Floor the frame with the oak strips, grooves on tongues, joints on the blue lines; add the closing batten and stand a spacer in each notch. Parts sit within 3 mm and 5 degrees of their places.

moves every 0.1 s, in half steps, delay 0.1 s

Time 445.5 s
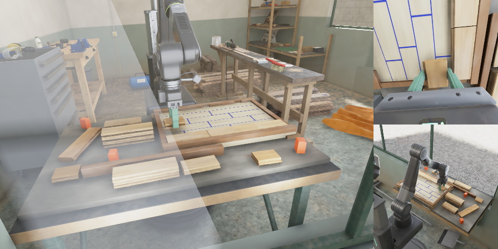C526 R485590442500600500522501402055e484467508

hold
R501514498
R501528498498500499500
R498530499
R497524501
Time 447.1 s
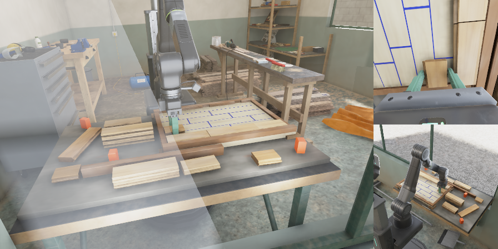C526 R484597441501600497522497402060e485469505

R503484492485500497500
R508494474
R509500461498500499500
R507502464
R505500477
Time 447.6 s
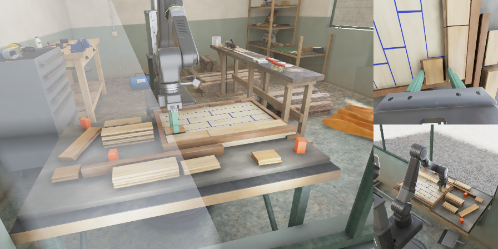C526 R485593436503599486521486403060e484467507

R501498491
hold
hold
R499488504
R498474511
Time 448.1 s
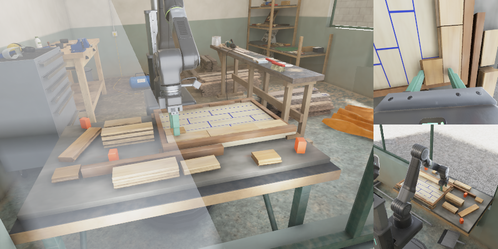C526 R486594433503599487521487403061e485469505

R491458511
R481448507500500500512
R451450506502500501500
R417458506504500501500
R397474507509500501500
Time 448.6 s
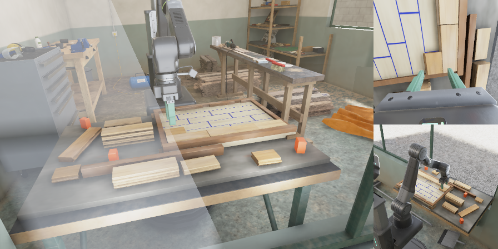C526 R481583435503599487521487403060e481464512

R392488508512500503500
R391500510512500503500
R394504509512500503500
R411506508509500504500
R433508507507500504500
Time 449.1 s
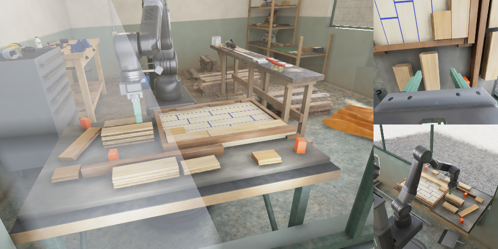C526 R453581437502600497521496402072e470465510

R465506506
R489500502
hold
R501498503500500500500
hold
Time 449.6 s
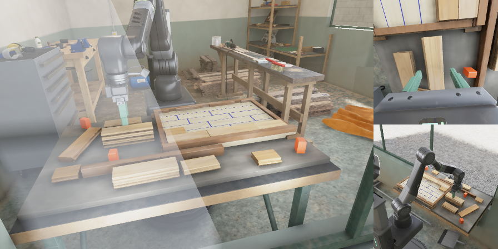C526 R443582437500600500521500402072e466466507

R501502503
R503518507
R503536509
R503546507
R501546503
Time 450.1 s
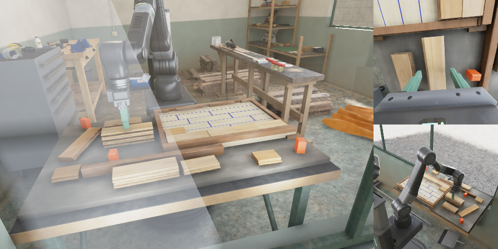C526 R444587438500600500521500402072e466467505

R501534503
R501520503
hold
hold
R501498503500500500460
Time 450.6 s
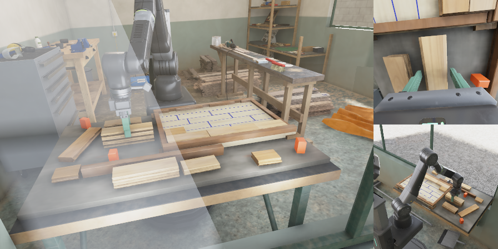C526 R444594438500600500521500402072e466470501

R501498503500500500460
R501498503500500500460
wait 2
R502498501500500500460
R502496501500500500490
R509480504500500500490
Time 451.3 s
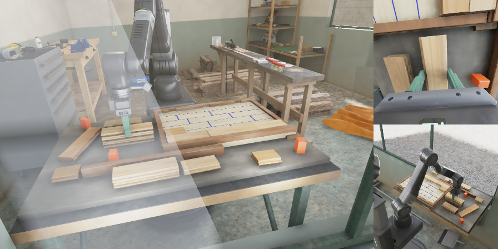C526 R444594438500600500521500402055e466470501

R523464505500500500490
R554464509
R583476512
R598486514
R602494516
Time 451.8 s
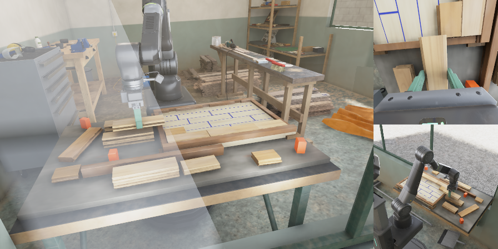C526 R457587440500600500521500402055e471467506

R599498517
R599498517
R599498517
R600498515
R598498514
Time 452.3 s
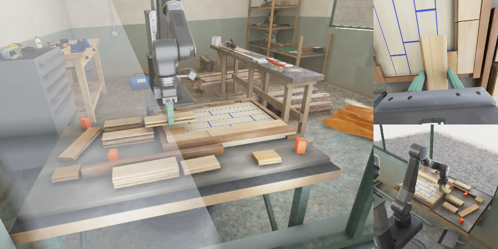C526 R483587444500600500521500402055e482465511

R598498514
R598502514
R596506515
R578512513
R556512510
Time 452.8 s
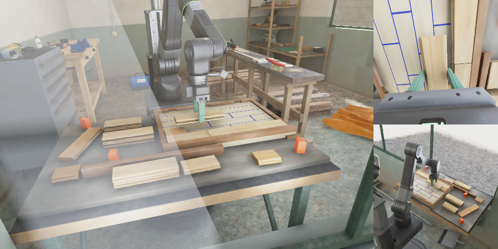C526 R509588447500600500521500402055e494466513

R529506507
R509500504
hold
hold
hold
R497512501
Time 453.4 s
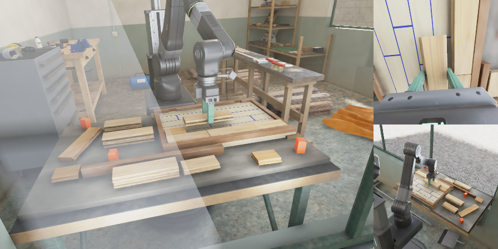C526 R515590448500600500521500402055e498467513

R496526499
R496530499
R496524499
R496518502497500501500
R496512502498500499510
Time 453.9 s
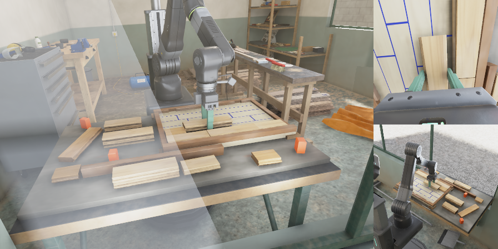C526 R514596447500600500521500402055e499469509

R499504502500500500504
hold
hold
hold
hold
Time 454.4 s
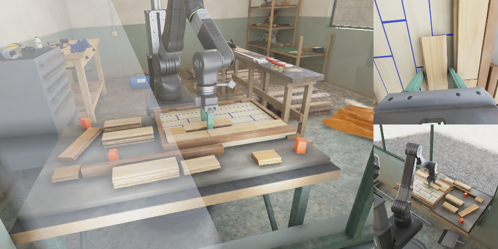C526 R514597447500600500521500402065e500470508

R499498502498500499500
R499486502488500497500
R499476502479500496500
R500476500482500495500
R500486493488500497500
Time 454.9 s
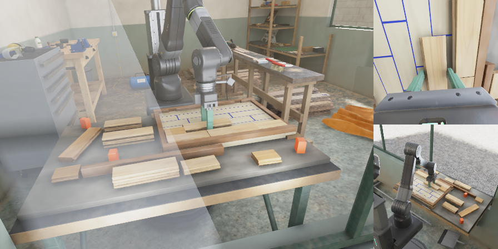C526 R514595447502600492521492403059e498467512

R503494473
R507500459497500501500
R508502462
R505500477
R501498491498500499500
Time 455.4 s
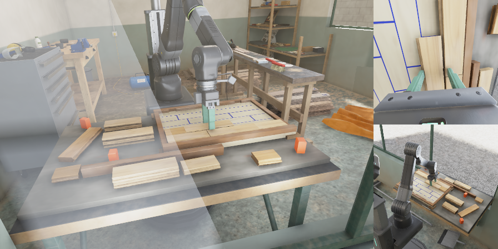C526 R515594441503599487521486403060e498468511

hold
hold
R498488503
R497474508
R492462502
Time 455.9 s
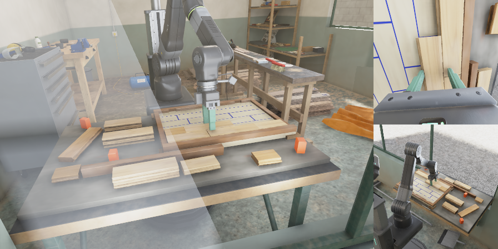C526 R516593440503599487521486403060e498468510

R483456486500500500506
R463462459502500501500
R443472437504500501500
R432486425509500501500
R431494423512498503500
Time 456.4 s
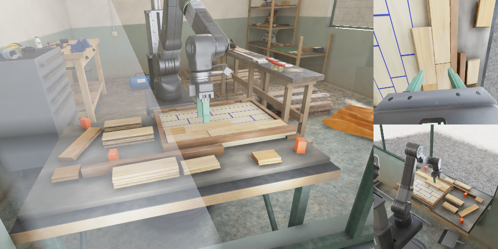C526 R508584432503599488521487403065e493467510

R431498423512498503500
R432498425511500502500
R432500425508500503500
R433500423506498502500
R434500421
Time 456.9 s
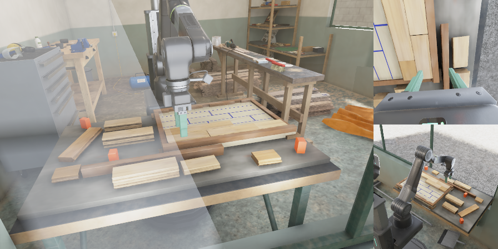C526 R490583412501600498522498402065e487478493

R433500420
R433502420499500502500
R435506424
R448512437
R460514455
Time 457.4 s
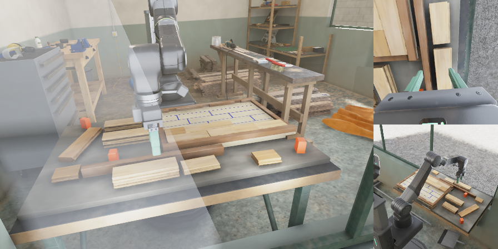C526 R472584390500600500523500403065e480492477

R479508477
hold
hold
hold
hold
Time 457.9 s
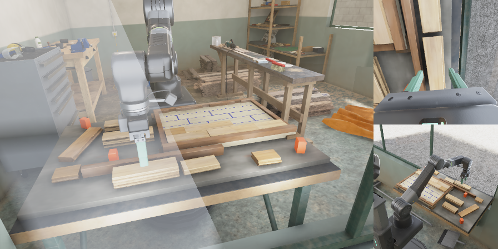C526 R467586384500600500523500403065e477499472

hold
R502498501
hold
R502498501
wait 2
R502524504
R502548504
R501554503
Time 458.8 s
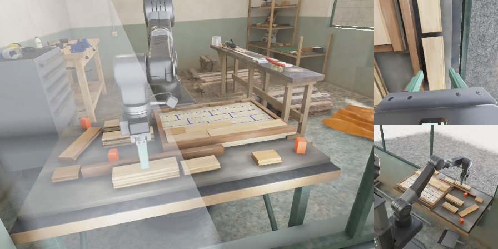C526 R467590384500600500523500403065e477499472

R501540503
R501526503
R501514503500498500460
R499504502500498500460
R499500502500500500460
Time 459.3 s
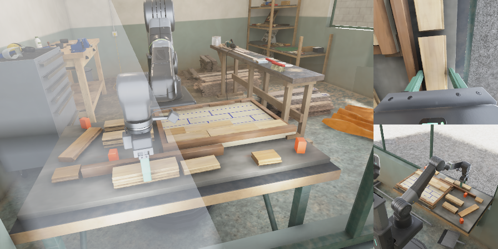C526 R467598384500600500524500403065e478503469

hold
R502498501500500500490
R502498501500500500490
R502492501500500500490
R504470505
R513444513500492500500
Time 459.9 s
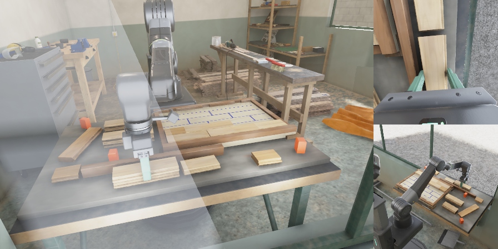C526 R467597384500600500524500403055e478503469

R544442538500470500500
R575456564500448500500
R594474576500430500500
R591488576500422500500
R585498570500418500500
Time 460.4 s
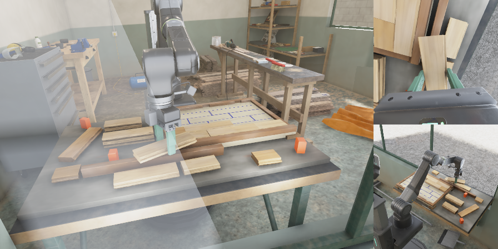C526 R484587397500600500561500421055e484490480

R579498566500418500500
R574498563500416500500
R570498560500416500500
R568498557500418500500
R566498556502418501500
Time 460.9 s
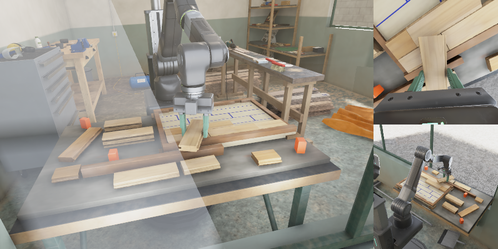C526 R504587414500600499599500485055e493480492

R566496556502416501500
R566498556501416498500
R565498557501418498500
R567498558500418500500
R569496559500416500500
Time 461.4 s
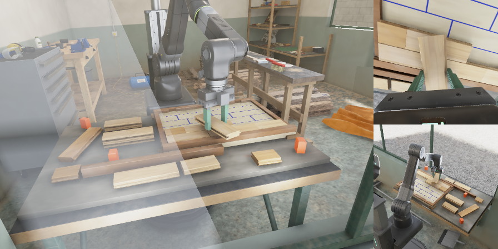C526 R522587428500600500582500558055e501475501

R571498559500416500500
R574500563500416500500
R580498567501418498500
R586500573501420498500
R589506575500424500500
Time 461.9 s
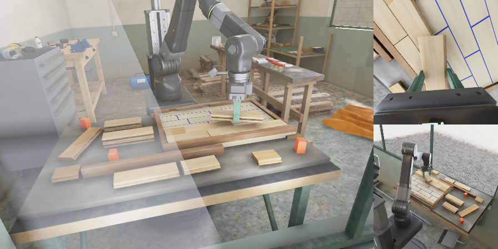C526 R542587445500600500518500598055e509472510

R576512567500440500500
R556514549501460498500
R528508526501482498500
R508502510
R499498502500500500500
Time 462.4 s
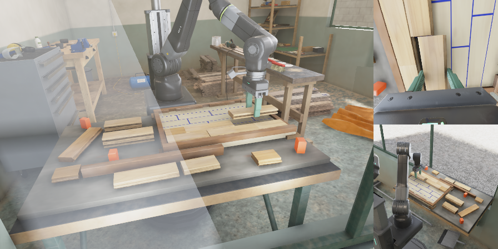C526 R558590457500600500479500598055e517473517

hold
R497500501
R496510499
R495522497
R494526498
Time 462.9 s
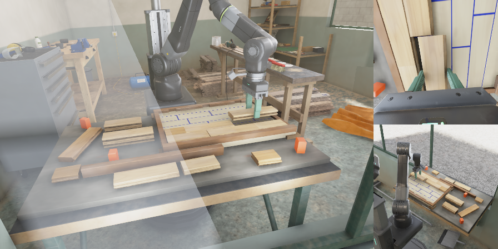C526 R557592457500600500479500598055e518473517

R493524500
R494518501498500499500
R494512501498500499510
R497504501500500500504
hold
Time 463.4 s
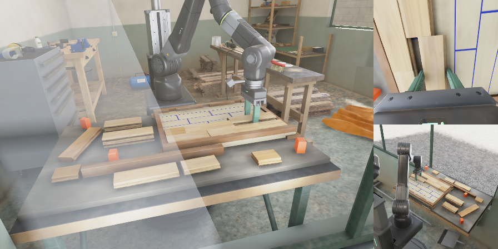C526 R556597457500600500479500598055e520476514

hold
R499496502498500499500
R499486502488500497500
R499474502480500494500
R497474501482500495500
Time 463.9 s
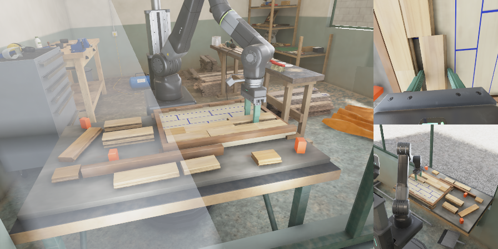C526 R557596457501600495479506598059e519475515

R498484492487500498500
R503496473493500500500
R507500459
R505502463
R504500476
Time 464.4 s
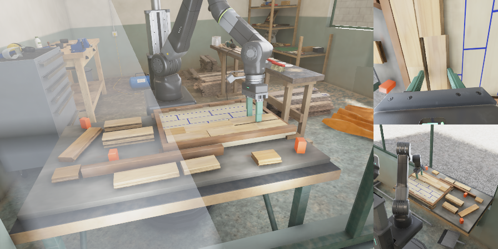C526 R558593450502599487479514597060e518473517

R501498491
hold
hold
R499486502
R496474507497500498500
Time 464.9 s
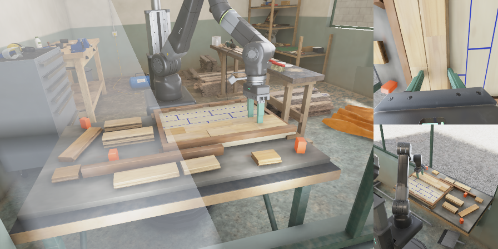C526 R558593449502599487479513597060e519475515

R486464500
R471464486498500499504
R445472464503500499500
R422482447506500502500
R411490439508498503500
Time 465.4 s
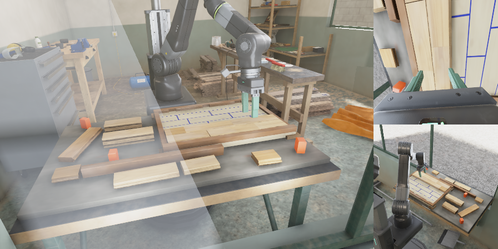C526 R550586444503599488479513597063e513471516

R411496439511498502500
R412498440512500503500
R411498439512500503500
R411498439508500503500
R411498439506500502500
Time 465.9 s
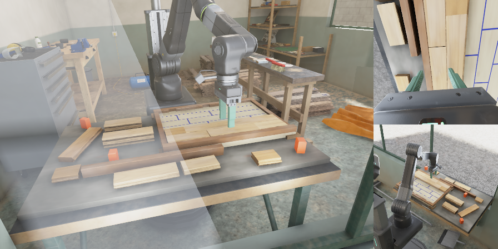C526 R527585428501600498478502597063e504474504

R414498439
R412498437
R412498437
R412500437
R413500436499498502500
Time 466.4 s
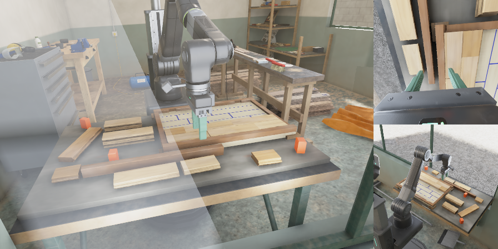C526 R503585411500600500478500598063e495480492

R413498436
R415498437
R415502437
R415510437
R417516441
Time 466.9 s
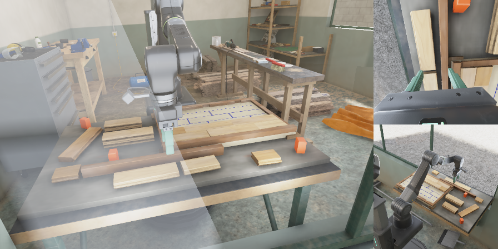C526 R480586393500600500477500597063e485489480

R433522453
R453522467
R478514483
R493504496
hold
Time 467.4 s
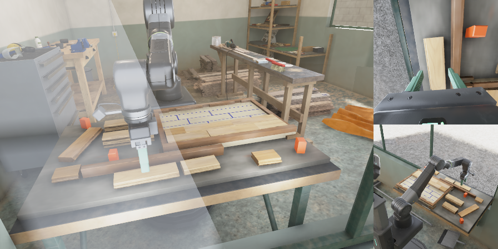C526 R467591384500600500477500597063e477500471

hold
R501506503
R502518504
R502532504
R502542504
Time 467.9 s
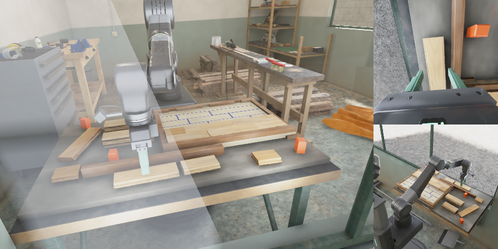C526 R467593384500600500477500597063e477501470

R501542503
R502534501
R500520500
R501512503500500500460
R501504503500500500460
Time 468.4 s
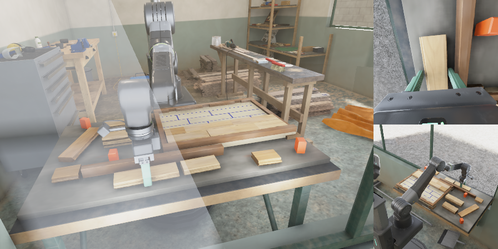C526 R467602384500600500477500597063e478505468

R501500503500500500460
hold
hold
R500498500500500500490
R500492500500500500490
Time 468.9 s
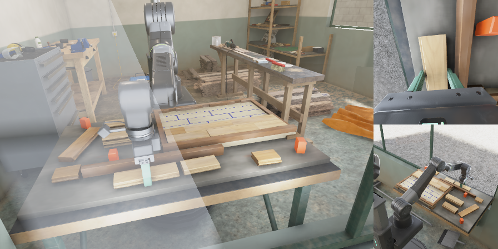C526 R467603384500600500477500597055e478505468

R501468503500500500490
R502440508498504499500
R511424531498522499500
R520426556500546500500
R528452574502566501500
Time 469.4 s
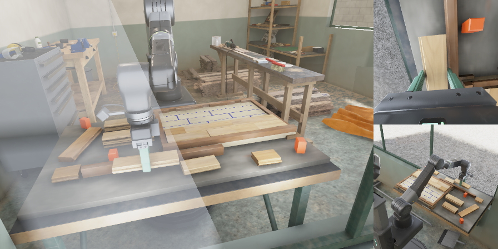C526 R469591388500600499488501599055e478498472

R529480576501578498500
R528496571501582498500
R524498566500584500500
R524498561502584501500
R523498560503584499500
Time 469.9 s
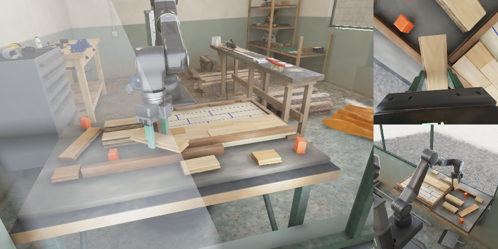C526 R476587406500600499557501582055e481483486

R520498556501584498500
R520498556500584500500
R520498556500584500500
R520498554500584500500
R520498554500584500500
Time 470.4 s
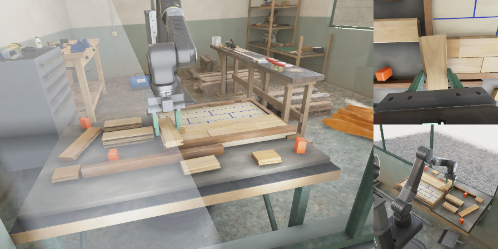C526 R481587421500600500598500519055e483475496

R520498556501584498500
R522498558501584498500
R521498559500584500500
R523498560500584500500
R525498564500584500500
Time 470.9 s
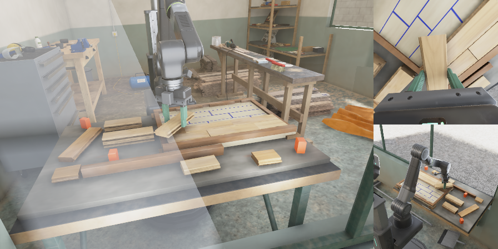C526 R487587436500600500584500445055e485469505

R526500570501584498500
R526504574501582498500
R523510570500568500500
R521514559500550500500
R513510535500528500500
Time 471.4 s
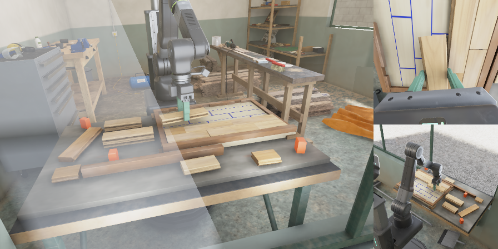C526 R494589453500600500529500404055e487463516

R504502512
hold
R499500502
R499502502
R499512502
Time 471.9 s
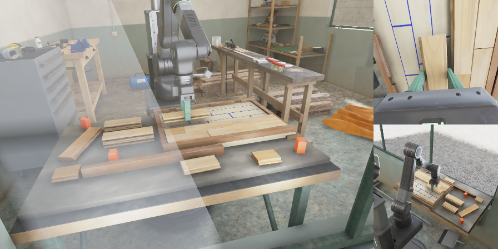C526 R495590456500600500522500402055e488462518

R497524501
R494528501
R494526501
R497518501
R500512500500502500510
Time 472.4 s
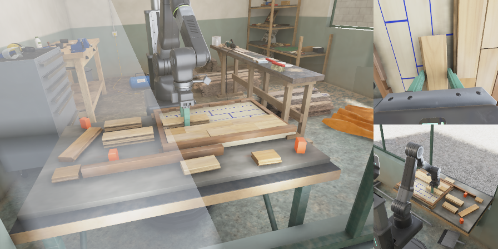C526 R494596456500600500522500402055e489465514

R499506502500502500504
hold
hold
hold
hold
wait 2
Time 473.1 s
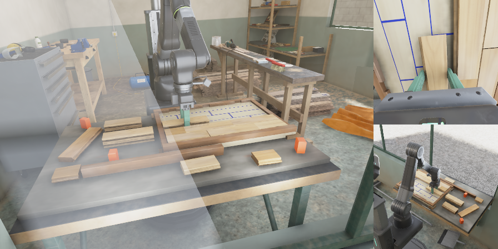C526 R494597456500600500521500402060e490465512

R499496502498500499500
R499486502489500498500
R499476502482500495500
R502476501482498495500
R503484492485500497500
